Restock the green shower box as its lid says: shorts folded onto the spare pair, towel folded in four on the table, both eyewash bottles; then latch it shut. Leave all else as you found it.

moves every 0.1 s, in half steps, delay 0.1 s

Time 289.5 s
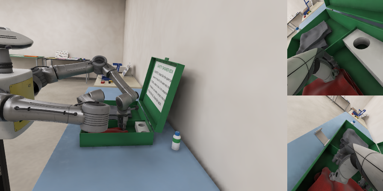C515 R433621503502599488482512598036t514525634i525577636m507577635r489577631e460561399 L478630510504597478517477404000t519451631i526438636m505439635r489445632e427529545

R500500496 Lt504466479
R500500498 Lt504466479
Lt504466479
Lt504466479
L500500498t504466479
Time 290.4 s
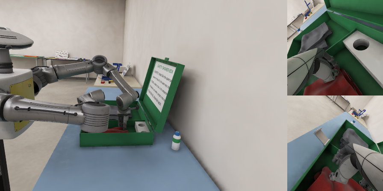C515 R433621502502599488482512598036t514525634i525577636m507577635r489577631e460561399 L479628511503598480517480404000t519451631i526438636m506439635r489446631e428528544

L500478500506500502500t504466479
L500478500506500502500t504466479
L500478502508500502500t504466479
L500478502508500500500t504466479
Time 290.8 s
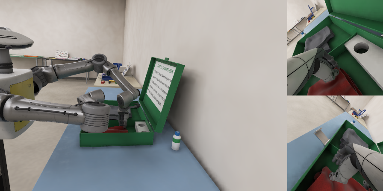C515 R433621502502599488482512598036t514525634i525577636m507577635r489577631e460561399 L479624511502599485518485403000t519451631i526438636m506439635r489446631e428525542

L500478502508500500500t504466479
L500482502506500502500t504466479
L500490500t504466479
Lt504466479
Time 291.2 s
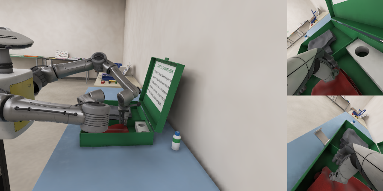C515 R433621502502599488482512598036t514525634i525577636m507577635r489577631e461561399 L480620512502599490518490402000t519451631i526438636m506439635r489446631e428523540

Lt504466479m500514493
Lt504466479
Lt504466479
Lt504466479
L500498496t504466479
Lt504466479
Lt504466479
Lt504466479
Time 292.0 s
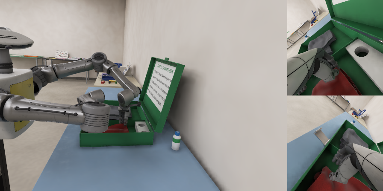C515 R433621502502599488482512598036t514525634i525577636m507577635r489577631e460561399 L480620512502599490518490402000t519451631i526438636m506439635r489446631e428523540

Lt504466479
Lt504466479
Lt504466479
Lt504466479
Lt504466479
Lt504466479
Ri500499500m500499500 Lt504466479
R498508496 Lt504466479
R498520494498500498500t500501500r500499500 Lt504466479
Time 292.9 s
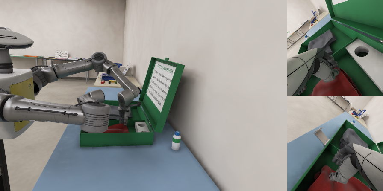C515 R433621502502599488482512598035t514525634i525576636m507577635r489577631e460561399 L480620512502599490518490402000t519451631i526438636m506439635r489446631e428523540

R498526494496500498500 Lt504466479
R498524496496500500500 Lt504466479
R498520498498500500500 Lt504466479
R498516498 Lt504466479
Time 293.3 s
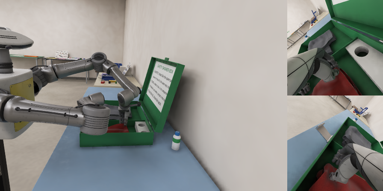C515 R433627502502599486482514597034t515526634i525576636m507576635r489576631e460563400 L480620512502599490518490402000t519451631i526438636m506439635r489446631e428523540

R498514498 Lt504466479
R498514498 Lt504466479
R498512498 Lt504466479
R498510498t500501500i500499500m500499500r500499500 Lt504466479
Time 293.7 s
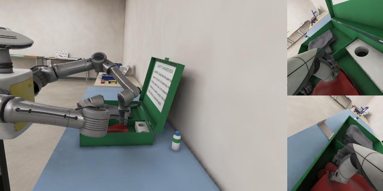C515 R433630501502599486482514597034t514525634i525576636m507576635r489576631e460566400 L480620512502599490518490402000t519451631i526438636m506439635r489446631e428523540

R500508496498500500500t500502500i500498500r500496500 L498500500t504466479
R500508494496500498500t501509498i500495499m500498499r500494500 Lt504466479
R500508492494500498500t502520495i499488497m500495498 Lt504466479
R499508490492500498500t503533488i498480494m500491497 Lt504466479
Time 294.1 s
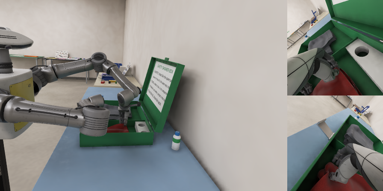C515 R433630501503599484482516597030t515528634i525575636m506574635r489571631e460565400 L480620512502599490518490402000t519451631i526438636m506439635r489446631e428523540

R499506490492500498500t505540481i497476491m500488496 Lt504466479
R500502494494500498500t503532484i498483493m500489497r500497500 Lt504466479
R498500494494500498500t502527487i498484494r500496500 Lt504466479
R498500492494500498500t502527486i499482493m499492498r500496500 Lt504466479
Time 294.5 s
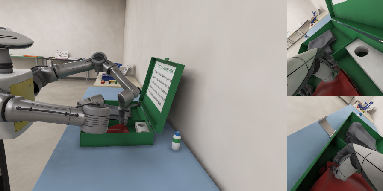C515 R434630500504598479482521596002t518546629i523564633m507566632r489569631e460564402 L480620512501599490518490402000t519451631i526438636m506439635r489446631e428523540

R500502492494500498500t503528485i498480492m499491497r500496500 Lt504466479
R500502492492500498500t503528484i498478492m499489497r500496500 Lt504466479
R499502490t503528484r500496500 Lt504466479
R501504488t503529484i498477491r500497500 Lt504466479
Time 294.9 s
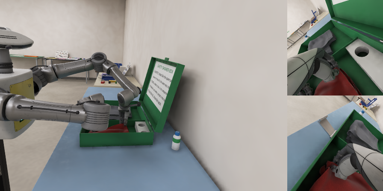C515 R434630499505597475483526595001t518548630i525564634m506565633r489564632e460562404 L480620512502599490518490402000t519451631i526438636m506439635r489446631e428523540

R501504486t503530483i496477490m500488496r500497500 Lt504466479
R499504486t504531482r500497500 Lt504466479
Rt504531482i491479491m500486495r500497500 Lt504466479
R500504492t504531482 Lt504466479
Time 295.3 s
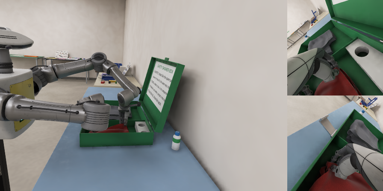C515 R434630498505597475483526595000t518548630i530562634m506564634r489561632e460561403 L480620512502599490518490402000t519451631i526438636m506439635r489446631e428523540

Rt504531482i492477490 Lt504466479
Rt504531482i495475489r500498499 Lt504466479
R500504494t504532482 Lt504466479
Rt504532481m499487494 Lt504466479
R502502494t504532481i496474488r500498500 Lt504466479
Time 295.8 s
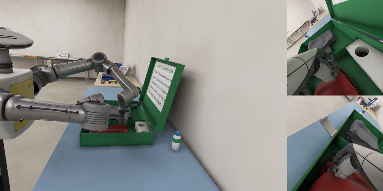C515 R434630498505597475482526595000t519548631i525563635m506563635r489559631e460561403 L480620512502599490518490402000t519451631i526438636m506439635r489446631e428523540

Rt504532481 Lt504466479
Rt504532481 Lt504466479
Rt504532481 Lt504466479
Rt504533481 Lt504466479
Rt504533481 Lt504466479
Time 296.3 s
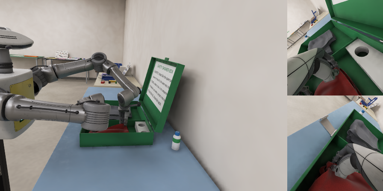C515 R434630497505597474483526595000t519549631i526563635m505562634r489557632e460561403 L480620512502599490518490402000t519451631i526438636m506439635r489446631e428523540

R498502494t504533481m501487495 Lt504466479
R498496494500500500500t504533480i495473487r500499500 L500496496t504466479
R498484494504500502500t504533480 L502496492t504466479
R498476494506500502500t504533480i495472487m499486494 L503494488t504466479
R498470494506500502500t504533480e503484484 L503490488t504466479
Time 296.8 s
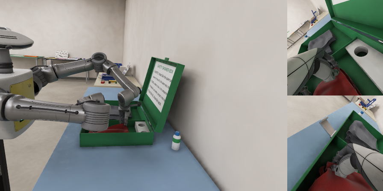C515 R434628497504597476483524595000t519549631i525564636m507562635r489557632e460561401 L480620511501599490518490402000t519451631i526438636m506439635r489446631e428523539

R498470496506500502500t504533480r500499500 L503488488t504466479
R498468498506500502500t504534480 L503486490t504466479
R496468498506500502500t504534480 L503486490t504466479
R498468496506500500500t504534479m501486494 L503484488t504466479
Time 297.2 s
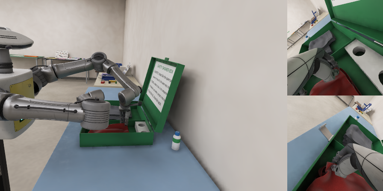C515 R434622497503598481482520596000t518549631i525563636m505562635r489556632e461558398 L481618509501599490518490402000t519451631i526438636m506439635r489446631e429523538

R498468496506500500500t504534479i495472487r500499500 L501484486t504466479
R498466496506500502500t504534479 L501480486502500500500t504466479
R498464494506500502500t504534479 L503478488t504466479
R498464492504500502500t504535479 L505474486502500500500t504466479
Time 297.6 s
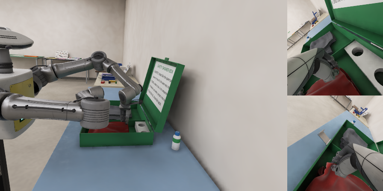C515 R434615496503599485482515597000t518549631i526563636m507562635r489556632e461555395 L482614507502600491518490402000t519451631i526438636m506439635r489446631e429521536

R497462490504500502500t504535479r500499499 L503470486t504466479
R499462488506500502500t504535478i494472486m499485493 L503464486502500500500t504466479
R499462486506500502500t505535478 L503462486502500500500t504466479
R499460486504500502500t505535478 L503460486502500500500t504466479
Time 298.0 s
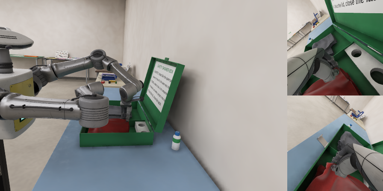C515 R434607494502599490482511598000t518549632i526563636m507562635r489555631e461551391 L484607504501600492518492402000t519451631i526438636m506439635r489446631e429518533

R499460486504500502500t504535478 L505456484502500500500t504466479e499480478
R499458486506500500500t504535478 L505454484t504466479
R499470488504500500500t504535479 L503468488502500500500t504466479
Rt504535479 L500486496t504466479
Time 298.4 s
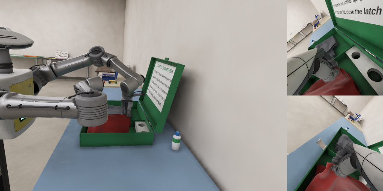C515 R434598492502600493482507598000t518549631i526563636m507562635r489555631e461547386 L485599501501600493518493402000t519451631i526438636m506439635r489446631e428513530

R498498500t504535479 Lt504466479
Rt504535479 Lt504466479
Rt504535478 Lt504466479
Rt504535478 Lt504466479
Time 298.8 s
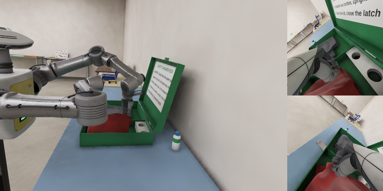C515 R434598491501600493482507598000t518549632i526563636m507562635r489555631e461547385 L485598501501600493518493402000t519451631i526438636m506439635r489446631e428513529

Rt504535478 L498498498t504466479
Rt504535479 Lt504466479
Rt504535479 Lt504466479
R498488500t504535478 L498486500t504466479
R496468500502500500500t504535478 L498468500502500500500t504466479
R496456500t504535478 L498454500t504466479
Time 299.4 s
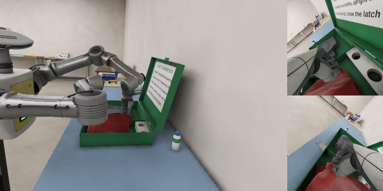C515 R434596491501600493482507598000t518549632i526563636m507562635r489555631e461546385 L485596501501600493518493402000t519451631i526438636m506439635r489446631e428512529

R496452500502500502500t504535479 L498452500502500500500t504466479
R496454502t504535479e496468500 L498456504t504466479
R496456504502500500500t504535479 L498456504502500500500t504466479
R496458506t504535479 L498458506t504466479
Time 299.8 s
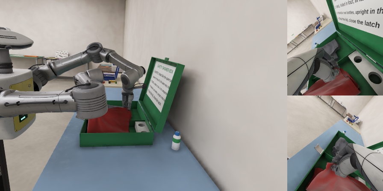C515 R434587492501600495482505598000t519549632i526563636m507562635r489555631e460540385 L485587501501600495518495402000t519451631i526438636m506439635r489446631e426508529

R496458506502500500500t504535478r500499500 L498458506502500500500t504466479
R496458506t504535478 L496458506t504466479
R496460504502500502500t504535479 L496460504502500500500t504466479
R496460506t504535479 L498462506t504466479
